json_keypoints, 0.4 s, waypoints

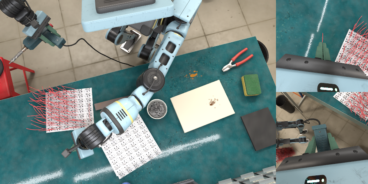R 486 -186 106, 0 58 -82, 100 1 0, 37. L 840 138 51, 45 -34 -82, -62 -79 -1, 0. Camera 688 361 1050, -19 -11 -98, -50 86 0
{"right": {"points": [486.8, -255.2, 203.5, 457.9, -186.2, 105.5, 514.9, -185.5, 105.7]}, "left": {"points": [786.5, 179.2, 150.0, 834.0, 129.8, 50.9, 846.5, 145.8, 51.0]}}

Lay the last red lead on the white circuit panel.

{"right": {"points": [486.4, -255.0, 204.5, 462.6, -186.2, 106.2, 510.0, -185.7, 106.5]}, "left": {"points": [760.2, 166.2, 171.1, 809.6, 118.5, 72.1, 821.9, 135.7, 72.2]}}
